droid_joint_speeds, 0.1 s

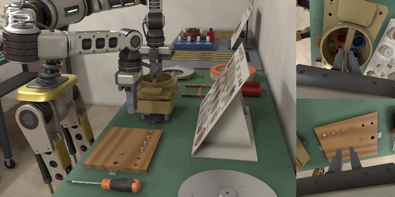R joints 81 61 -89 111 -97 85 -131, 410 -267 143, 0 0 -100, 1 -100 0, 21. L joints 98 14 -108 93 -82 74 -13, 423 11 154, -1 -1 -100, 100 1 -1, 14. Torso joints 470. Base. Camera 693 -1163 529, -24 90 -36, 97 24 -4

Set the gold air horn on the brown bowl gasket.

[0.00, 0.01, 0.00, 0.01, 0.00, 0.00, 0.00, 0.81, 0.04, -0.06, -0.01, -0.01, -0.01, 0.07, -0.02, 1.00, 0.000, 0.000, 0.000, 0.00]
